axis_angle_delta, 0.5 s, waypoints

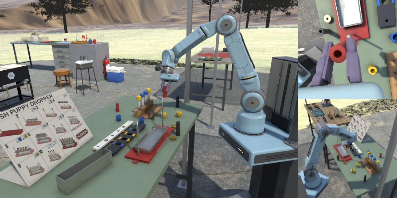R 512 -132 236, 33 47 -82, 82 -58 0, 20. Camera 798 1012 596, -17 -93 -33, -98 19 -2

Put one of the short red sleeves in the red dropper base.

position: 1.6 0.8 -0.9; rotation: -0.01 -0.12 0.99 0.4; gripper: 1.0
